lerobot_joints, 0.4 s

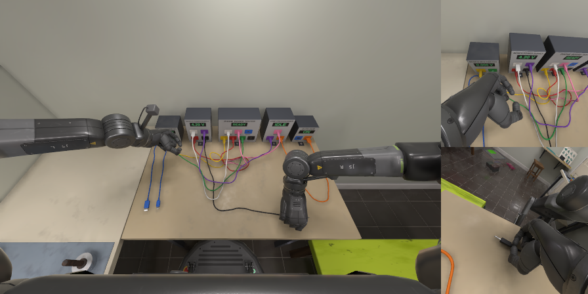R joints 85 51 -119 119 -80 79 71, 229 -252 800, 4 -14 -99, -99 9 -5, 0, tips 18 37 106, 19 52 108, 6 44 70, -10 40 62, -21 40 56. L joints 104 58 -124 117 -111 31 -82, 442 147 913, -16 -66 -74, -92 -16 34, 8, tips 18 -30 107, 18 -64 108, 7 -43 74, -10 -40 66, -21 -39 59. Torso joints 300. Base. Head 0 50. Camera 85 0 1384, 61 0 -79, 0 -100 0
{"right_j1.pos": 84.9, "right_j2.pos": 51.5, "right_j3.pos": -119.2, "right_j4.pos": 118.6, "right_j5.pos": -80.1, "right_j6.pos": 78.8, "right_j7.pos": 70.8, "right_grip.pos": 0, "right_thumb_x.pos": 17.8, "right_thumb_y.pos": 36.8, "right_thumb_z.pos": 106.4, "right_index_x.pos": 19.3, "right_index_y.pos": 52.2, "right_index_z.pos": 108.4, "right_middle_x.pos": 6.3, "right_middle_y.pos": 43.8, "right_middle_z.pos": 69.9, "right_ring_x.pos": -10.1, "right_ring_y.pos": 40.3, "right_ring_z.pos": 61.9, "right_little_x.pos": -21.5, "right_little_y.pos": 39.6, "right_little_z.pos": 56.2, "left_j1.pos": 103.9, "left_j2.pos": 57.9, "left_j3.pos": -123.6, "left_j4.pos": 116.6, "left_j5.pos": -110.8, "left_j6.pos": 30.7, "left_j7.pos": -82.0, "left_grip.pos": 8, "left_thumb_x.pos": 17.8, "left_thumb_y.pos": -30.3, "left_thumb_z.pos": 106.5, "left_index_x.pos": 17.6, "left_index_y.pos": -63.7, "left_index_z.pos": 107.9, "left_middle_x.pos": 6.6, "left_middle_y.pos": -43.0, "left_middle_z.pos": 73.8, "left_ring_x.pos": -9.8, "left_ring_y.pos": -39.8, "left_ring_z.pos": 66.1, "left_little_x.pos": -21.1, "left_little_y.pos": -39.3, "left_little_z.pos": 59.2, "t1.pos": 300.5, "forward.pos": 0.0, "left.pos": 0.0, "turn_left.pos": 0.0, "pan.pos": 0.1, "tilt.pos": 50.0}

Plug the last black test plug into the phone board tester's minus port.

{"right_j1.pos": 87.3, "right_j2.pos": 52.9, "right_j3.pos": -118.0, "right_j4.pos": 121.0, "right_j5.pos": -78.1, "right_j6.pos": 81.1, "right_j7.pos": 71.7, "right_grip.pos": 0, "right_thumb_x.pos": 18.7, "right_thumb_y.pos": 45.9, "right_thumb_z.pos": 102.4, "right_index_x.pos": 21.0, "right_index_y.pos": 44.2, "right_index_z.pos": 103.4, "right_middle_x.pos": 6.3, "right_middle_y.pos": 43.8, "right_middle_z.pos": 67.2, "right_ring_x.pos": -10.0, "right_ring_y.pos": 41.7, "right_ring_z.pos": 59.4, "right_little_x.pos": -21.4, "right_little_y.pos": 40.3, "right_little_z.pos": 54.9, "left_j1.pos": 103.9, "left_j2.pos": 57.9, "left_j3.pos": -123.6, "left_j4.pos": 116.6, "left_j5.pos": -110.8, "left_j6.pos": 30.7, "left_j7.pos": -82.0, "left_grip.pos": 8, "left_thumb_x.pos": 17.4, "left_thumb_y.pos": -29.5, "left_thumb_z.pos": 106.4, "left_index_x.pos": 17.0, "left_index_y.pos": -64.3, "left_index_z.pos": 107.8, "left_middle_x.pos": 6.5, "left_middle_y.pos": -43.1, "left_middle_z.pos": 73.3, "left_ring_x.pos": -9.8, "left_ring_y.pos": -39.8, "left_ring_z.pos": 65.8, "left_little_x.pos": -20.9, "left_little_y.pos": -39.4, "left_little_z.pos": 59.3, "t1.pos": 300.5, "forward.pos": 0.0, "left.pos": 0.0, "turn_left.pos": 0.0, "pan.pos": 0.1, "tilt.pos": 50.0}
